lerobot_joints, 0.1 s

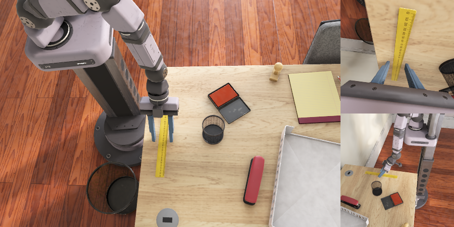R joints -66 58 112 -88 29 -21, 339 313 16, 50 -6 -86, 11 99 0, 54. Torso joints 830. Camera 705 441 986, -43 -9 -90, 3 99 -11
{"j1.pos": -66.5, "j2.pos": 57.9, "j3.pos": 111.6, "j4.pos": -88.3, "j5.pos": 28.8, "j6.pos": -21.3, "grip.pos": 42, "t1.pos": 829.8}

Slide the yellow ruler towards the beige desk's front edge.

{"j1.pos": -66.1, "j2.pos": 59.6, "j3.pos": 110.5, "j4.pos": -89.5, "j5.pos": 28.5, "j6.pos": -20.4, "grip.pos": 42, "t1.pos": 829.0}
